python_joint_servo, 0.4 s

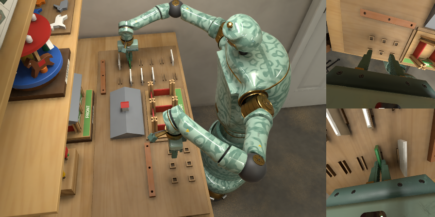R joints 110 46 -108 72 -110 97 -96, 598 -361 56, 0 0 -100, 100 0 0, 7. L joints 137 66 -107 111 151 -123 87, 442 338 205, 1 0 -100, -1 -100 0, 46. Torso joints 258. Base. Camera 540 874 1193, -7 -60 -80, -99 11 0
right.servo_j([1.923, 0.808, -1.888, 1.248, -1.915, 1.691, -1.671])
right.gripper.move(0.007)
left.servo_j([2.383, 1.152, -1.872, 1.938, 2.632, -2.148, 1.512])
left.gripper.move(0.046)
torso.move(0.258)
base.move(0.000, 0.000, 0.000)

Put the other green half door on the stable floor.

right.servo_j([1.977, 0.815, -1.892, 1.283, -1.920, 1.742, -1.669])
right.gripper.move(0.000)
left.servo_j([2.384, 1.154, -1.872, 1.939, 2.633, -2.148, 1.512])
